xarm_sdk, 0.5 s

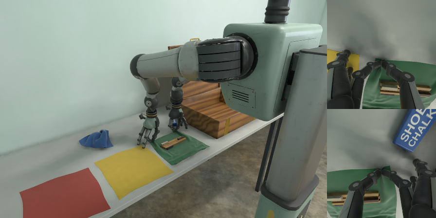R 583 -103 21, 0 0 -100, 0 -100 0, 0, tips 0 -9 145, 23 78 145, 0 8 147, -23 78 145. L 580 78 19, -1 0 -100, 6 -100 0, 0, tips 0 9 145, 23 -78 145, 0 -7 147, -23 -78 145. Base. Camera -280 719 684, 70 -59 -41, -64 -77 2
right.set_servo_cartesian([583.3, -102.9, 20.9, -179.8, -0.2, 0.2])
right.set_gripper_position(0)
right.move_thumb(0.0, -8.8, 145.1)
right.move_index(23.0, 78.1, 144.7)
right.move_middle(0.0, 7.8, 146.9)
right.move_ring(-23.0, 77.8, 144.9)
left.set_servo_cartesian([579.9, 78.4, 19.0, -180.0, 0.8, 3.7])
left.set_gripper_position(0)
left.move_thumb(0.0, 9.0, 144.9)
left.move_index(23.0, -77.7, 145.3)
left.move_middle(0.0, -7.1, 146.8)
left.move_ring(-23.0, -77.9, 145.3)
base.move(0.0, 0.0, 0.0)

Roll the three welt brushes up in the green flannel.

right.set_servo_cartesian([579.4, -101.9, 29.2, -179.6, -1.7, 0.0])
right.move_thumb(0.0, 16.0, 130.4)
right.move_index(23.0, 78.5, 144.3)
right.move_middle(0.0, -29.9, 121.4)
right.move_ring(-23.0, 77.4, 145.5)
left.set_servo_cartesian([575.0, 78.2, 26.7, -180.2, -1.5, 3.2])
left.move_thumb(0.0, -16.7, 130.0)
left.move_index(23.0, -77.6, 145.4)
left.move_middle(0.0, 30.4, 121.1)
left.move_ring(-23.0, -77.8, 145.3)
base.move(0.0, 0.2, 0.0)
